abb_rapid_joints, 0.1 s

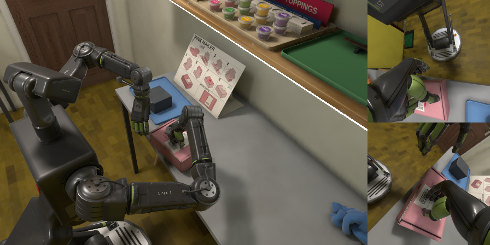R joints 72 28 -66 95 88 -82 -30, 456 -42 893, 3 -16 -99, -4 99 -16, 30, tips 15 24 125, 21 69 125, 4 69 126, -12 70 122, -27 72 109. L joints 107 34 -95 110 117 -83 -78, 382 97 961, 38 14 -91, 80 45 40, 80, tips 15 1 124, 21 -94 126, 4 -94 125, -13 -95 122, -27 -94 107. Torso joints 347. Base. Camera -25 -697 1775, 45 58 -68, 79 -62 0
T_ROB_R: MoveAbsJ [72.3,28.0,-65.7,95.3,88.1,-82.0,-29.8], vmax, fine, tool0;
T_ROB_R: g_MoveTo 29.7;
T_ROB_R: Set_thumb [15.1,24.5,124.6];
T_ROB_R: Set_index [20.9,69.1,125.2];
T_ROB_R: Set_middle [3.8,69.3,125.5];
T_ROB_R: Set_ring [-12.5,69.8,121.8];
T_ROB_R: Set_little [-27.1,71.8,109.4];
T_ROB_L: MoveAbsJ [106.6,34.5,-95.0,110.2,116.6,-83.0,-78.2], vmax, fine, tool0;
T_ROB_L: g_MoveTo 79.8;
T_ROB_L: Set_thumb [15.0,0.5,124.3];
T_ROB_L: Set_index [20.6,-94.3,125.6];
T_ROB_L: Set_middle [3.9,-94.2,125.5];
T_ROB_L: Set_ring [-12.5,-94.5,121.8];
T_ROB_L: Set_little [-27.2,-94.4,107.2];
Set_torso [346.9];
Set_base [0.0,0.0,0.0];

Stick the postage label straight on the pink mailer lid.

T_ROB_R: MoveAbsJ [71.3,28.0,-66.3,95.0,87.5,-81.1,-30.4], vmax, fine, tool0;
T_ROB_R: g_MoveTo 29.6;
T_ROB_R: Set_thumb [15.2,24.6,124.6];
T_ROB_R: Set_index [21.1,69.4,125.5];
T_ROB_R: Set_middle [3.8,69.0,125.5];
T_ROB_R: Set_little [-27.1,71.7,109.4];
T_ROB_L: MoveAbsJ [106.1,40.4,-94.9,108.4,121.1,-84.7,-77.0], vmax, fine, tool0;
T_ROB_L: g_MoveTo 80.3;
T_ROB_L: Set_thumb [15.2,1.2,124.1];
T_ROB_L: Set_index [20.6,-94.5,125.6];
T_ROB_L: Set_middle [4.0,-94.4,125.5];
T_ROB_L: Set_ring [-12.4,-94.4,121.7];
T_ROB_L: Set_little [-27.3,-95.4,107.2];
Set_base [0.0,0.1,0.0];
